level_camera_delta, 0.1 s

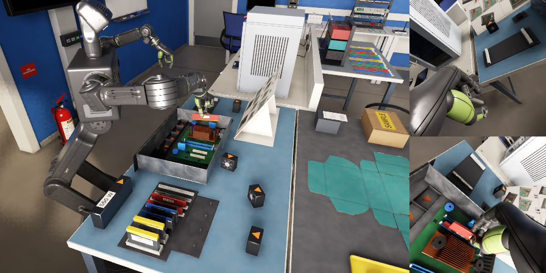R 7 614 1112, 8 99 -9, 30 6 95, 1, tips 15 40 124, 23 56 126, 6 56 125, -10 42 56, -22 41 51. L -216 552 1580, 0 100 0, -100 0 5, 15, tips 15 -26 124, 15 -68 125, 6 -43 74, -10 -40 66, -21 -39 59. Base. Camera 745, 2 56 83, 100 -3 0

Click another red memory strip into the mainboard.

R510518532500500498499t502518493i498491497m500491496r500499500l500500500 L500500500500500500499t500501500i500500500m500500499r500500500l501500499
